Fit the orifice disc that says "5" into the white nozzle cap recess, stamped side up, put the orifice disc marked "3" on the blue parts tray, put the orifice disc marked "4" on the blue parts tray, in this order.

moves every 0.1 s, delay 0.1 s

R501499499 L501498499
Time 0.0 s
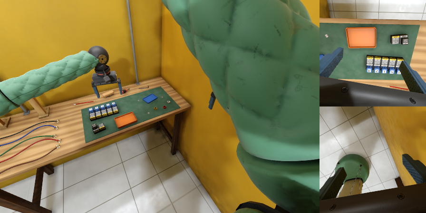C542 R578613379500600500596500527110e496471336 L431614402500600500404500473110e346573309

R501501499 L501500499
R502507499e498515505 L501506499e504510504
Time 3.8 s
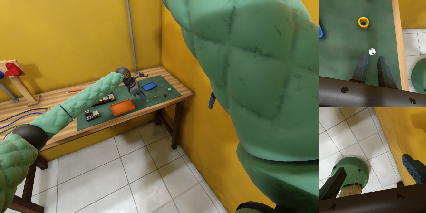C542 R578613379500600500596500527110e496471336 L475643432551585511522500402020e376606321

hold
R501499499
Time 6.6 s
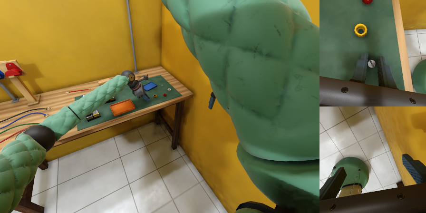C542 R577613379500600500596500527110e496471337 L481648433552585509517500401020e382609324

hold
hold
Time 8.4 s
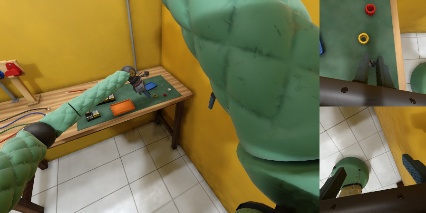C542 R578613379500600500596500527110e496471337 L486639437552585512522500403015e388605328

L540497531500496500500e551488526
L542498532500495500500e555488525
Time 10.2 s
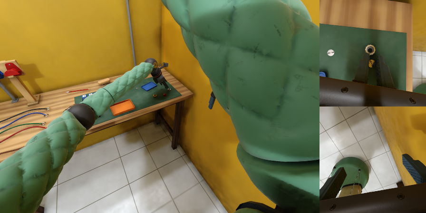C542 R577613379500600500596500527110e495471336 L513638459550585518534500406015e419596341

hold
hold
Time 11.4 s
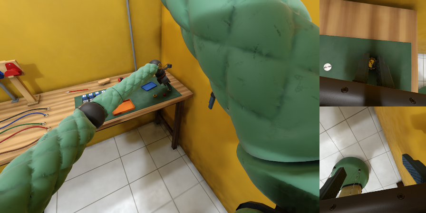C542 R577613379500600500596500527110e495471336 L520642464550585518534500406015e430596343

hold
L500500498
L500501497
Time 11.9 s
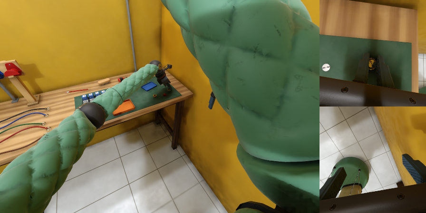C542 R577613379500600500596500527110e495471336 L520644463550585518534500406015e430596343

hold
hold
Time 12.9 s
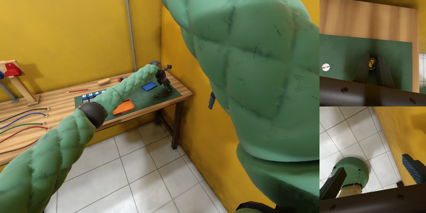C542 R577613379500600500596500527110e495471336 L520644463550585518534500406015e430596343

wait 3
L500497499
hold
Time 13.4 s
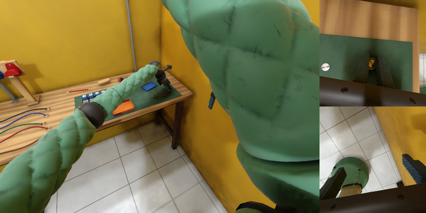C542 R577613379500600500596500527110e495471336 L520644463550585518534500406015e430596343

hold
L500498498
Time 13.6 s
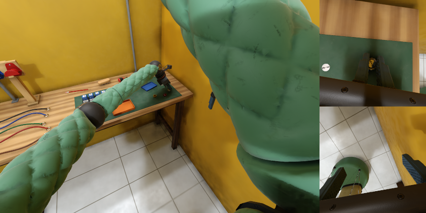C542 R577613379500600500596500527110e495471336 L520644463550585518534500406015e430596343

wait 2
L499497498
L499496498
L499497498
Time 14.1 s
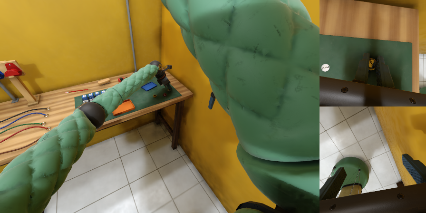C542 R577613379500600500596500527110e495471336 L520644463550585518534500406015e430596343

hold
L499499498
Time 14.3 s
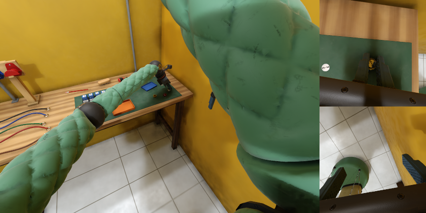C542 R577613379500600500596500527110e495471336 L520644463550585518534500406015e430596343

hold
hold
L499498499
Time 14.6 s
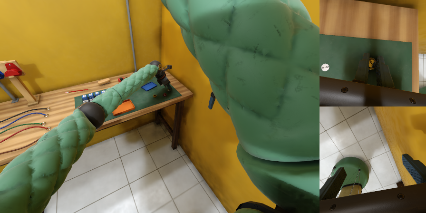C542 R577613379500600500596500527110e495471336 L520644463550585518534500406015e430596343

hold
hold
L499497498500500500506
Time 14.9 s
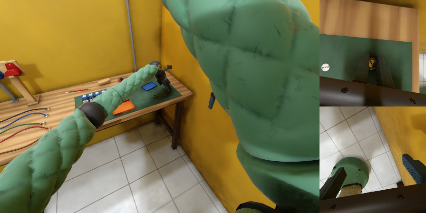C542 R577613379500600500596500527110e495471336 L520644463550585518534500406015e430596343

hold
hold
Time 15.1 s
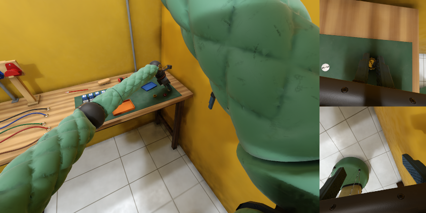C542 R577613379500600500596500527110e495471336 L520644463550585518534500406021e430596343

hold
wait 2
L497493498
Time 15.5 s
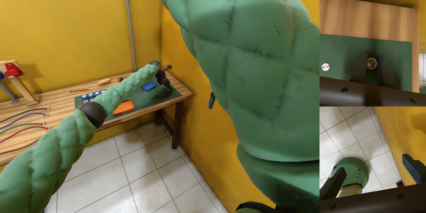C542 R577613379500600500596500527110e495471336 L520644463550585518534500406021e430596343

L494488496
L489484495
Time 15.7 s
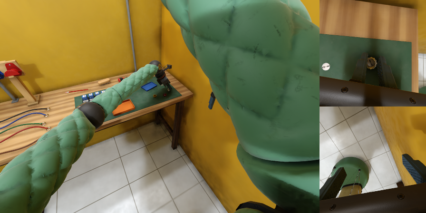C542 R577613379500600500596500527110e495471336 L519642463550585518534500406021e428595343

L485484493
L485486493
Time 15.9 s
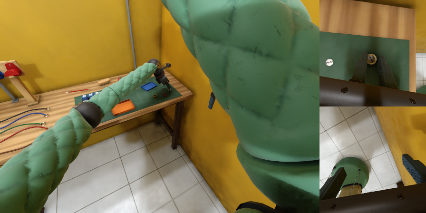C542 R577613379500600500596500527110e495471336 L516639462550585518534500406021e424595342

L488489494
L494493496
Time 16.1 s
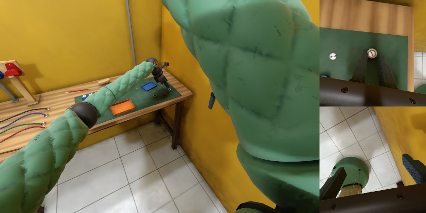C542 R577613379500600500596500527110e495471336 L514637461550585518534500406021e421595342

L497496498
hold
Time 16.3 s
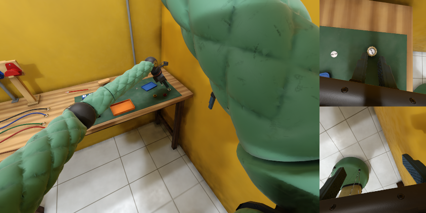C542 R577613379500600500596500527110e495471336 L513637461550585518534500406021e421595342

hold
hold
hold
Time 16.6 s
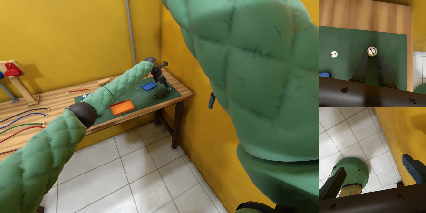C542 R577613379500600500596500527110e495471336 L513637461550585518534500406021e420595342

L495498505500497500500
L489499514500493500500
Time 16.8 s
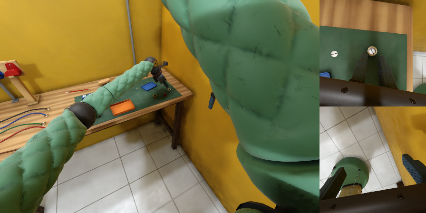C542 R577613379500600500596500527110e495471336 L513637461550585518534500406021e421595342

L482499525500488500500
L477500531500484500500e519487506
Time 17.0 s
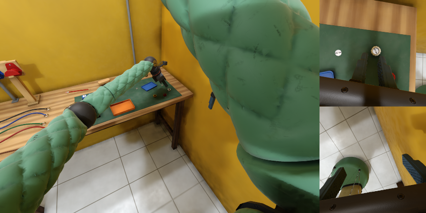C542 R577613379500600500596500527110e495471336 L510637465549585521540500408021e422594343

L477504530500482500500e519487505
L480507525501481500500
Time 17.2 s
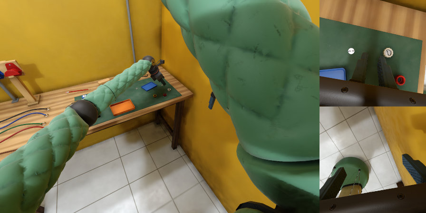C542 R577613379500600500596500527110e495471336 L505638472546585526551499414021e424591344

L488508514501485500500
L494508505501490500500
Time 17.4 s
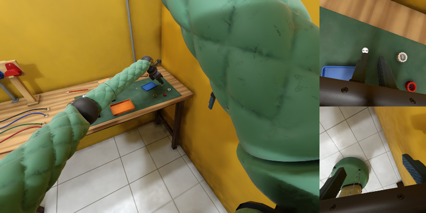C542 R577613379500600500596500527110e495471336 L502640477542585532561500421021e425591344

L498505500501495500500
hold
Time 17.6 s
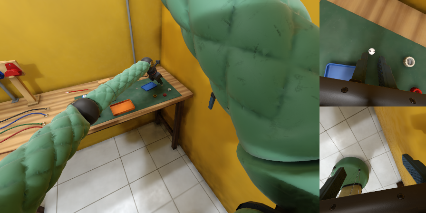C542 R577613379500600500596500527110e495471336 L501642478540585535566500425021e425592343

hold
hold
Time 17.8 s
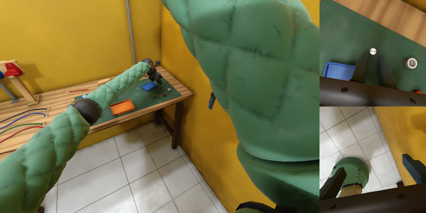C542 R577613379500600500596500527110e495471336 L501642478540585535566500425021e425592343

L503500501500501500500
L507503504499503500500
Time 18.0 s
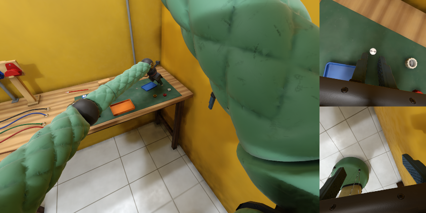C542 R577613379500600500596500527110e495471336 L502643478540585535566500425021e426592344

L510505506
L510505506
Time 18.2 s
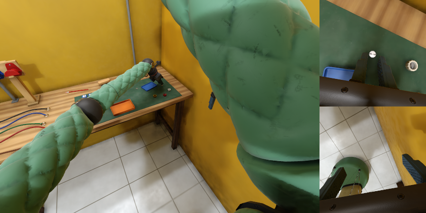C542 R577613379500600500596500527110e495471336 L504644480541585533564499423021e431591344

L508504505
L505503502
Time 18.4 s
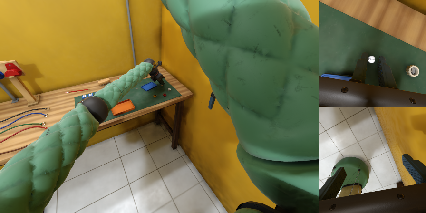C542 R577613379500600500596500527110e495471336 L506646482541585533564499423021e436590345

L502502499
L499502498
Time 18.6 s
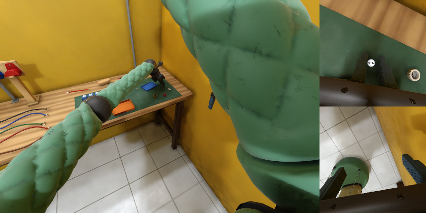C542 R577613379500600500596500527110e495471336 L506647482541585533564499423021e438590345

L499500498
L500499497
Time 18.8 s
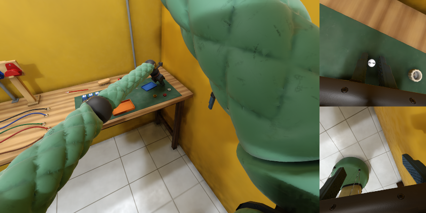C542 R577613379500600500596500527110e495471336 L506647482541585533564499423021e438590345

L500498497
hold
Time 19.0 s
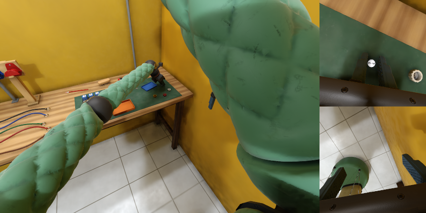C542 R577613379500600500596500527110e495471336 L506648482541585534564500423021e438590345

hold
L499497497501500500497
hold
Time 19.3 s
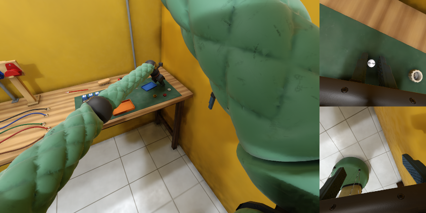C542 R577613379500600500596500527110e495471336 L507648482541585534564500423021e438590345

L499497498500500500496
hold
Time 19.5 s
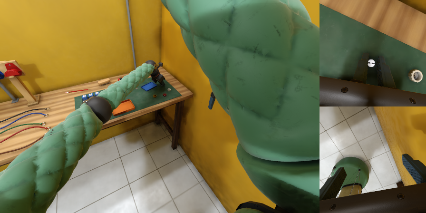C542 R577613379500600500596500527110e495471336 L507648482541585534564500423017e438590345

L499497498500500500497
hold
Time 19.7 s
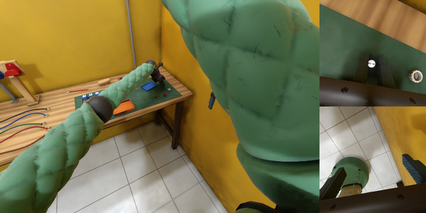C542 R577613379500600500596500527110e495471336 L507648482541585534564500423015e439590345

hold
L499493497
L499489497
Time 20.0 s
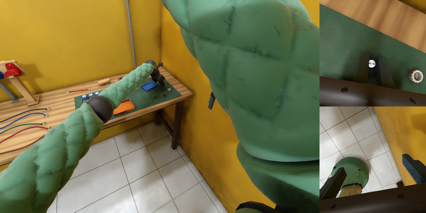C542 R577613379500600500596500527110e495471336 L506648482541585534564500423015e438590345

L498483497
L494481497
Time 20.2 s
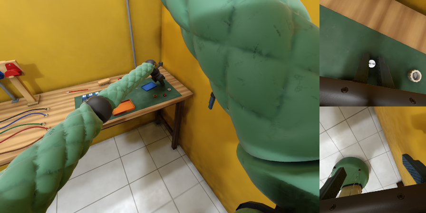C542 R577613379500600500596500527110e495471336 L506645482541585534564500423015e437589345

L485480496
L475484494
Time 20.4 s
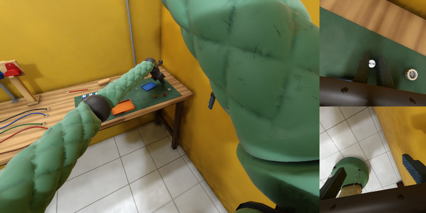C542 R577613379500600500596500527110e495471336 L505642482541585534564500423015e433588345

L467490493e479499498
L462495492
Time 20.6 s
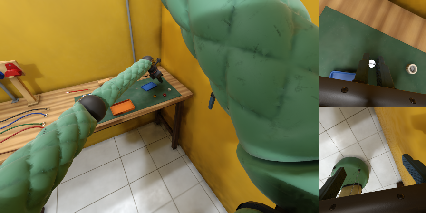C542 R577613379500600500596500527110e495471336 L500639481540585534564500423015e426589344

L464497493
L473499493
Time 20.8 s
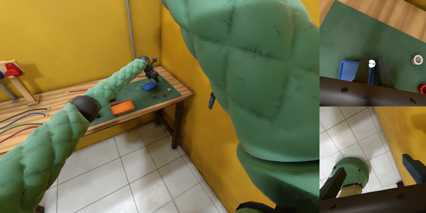C542 R577613379500600500596500527110e495471336 L492639480540585534564500423015e419590343

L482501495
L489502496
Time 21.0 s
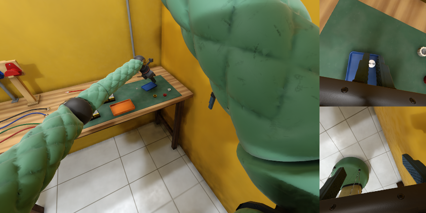C542 R578613379500600500596500527110e495471336 L487639479540585534564500423015e416591342

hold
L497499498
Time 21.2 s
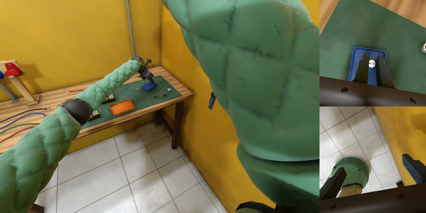C542 R577613379500600500596500527110e495471336 L485640479541585534564500423015e415592342

hold
hold
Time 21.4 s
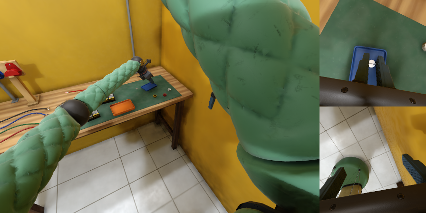C542 R577613379500600500596500527110e495471336 L485640479541585534564500423015e415592342

L498502500
L496506501
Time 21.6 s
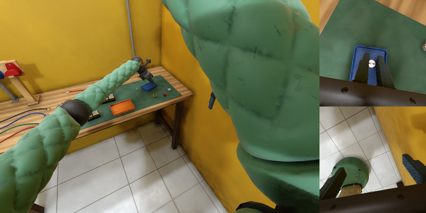C542 R577613379500600500596500527110e495471336 L485640479541585534564500423015e415592342

L496509501
L496508501
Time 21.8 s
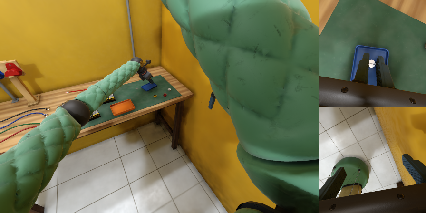C542 R577613379500600500596500527110e495471336 L484642479541585534564500423015e416593342

L497506500
L499504499
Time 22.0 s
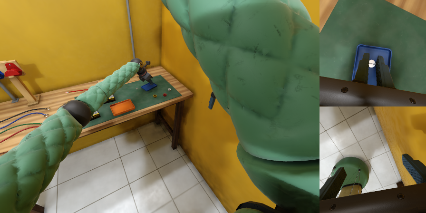C542 R577613379500600500596500527110e495471336 L484645480541585534564500423015e417593342

L500502498
L500501498500500500506
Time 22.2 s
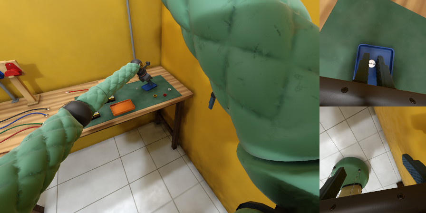C542 R577613379500600500596500527110e495471336 L484646480541585534564500423015e418594342

hold
hold
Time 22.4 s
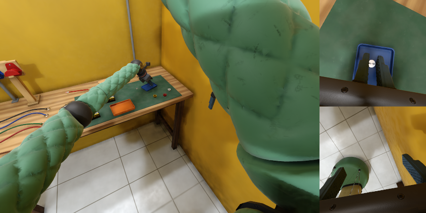C542 R577613379500600500596500527110e495471336 L484646480541585534564500423018e418594342

L499498498
hold
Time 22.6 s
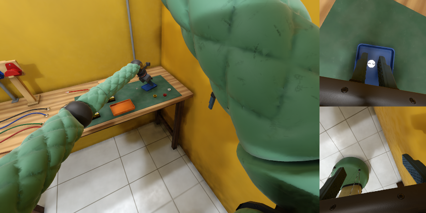C542 R577613379500600500596500527110e495471336 L484646480541585534564500423021e418594342

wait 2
L499490498
L497482497
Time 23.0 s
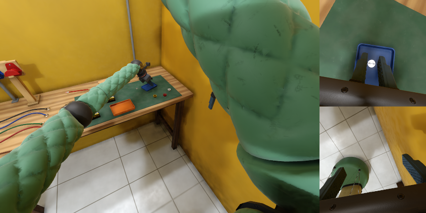C542 R577613379500600500596500527110e495471336 L484646480541585534564500423021e418593342

L486476492e490493500
L472477487501499500500e473496495
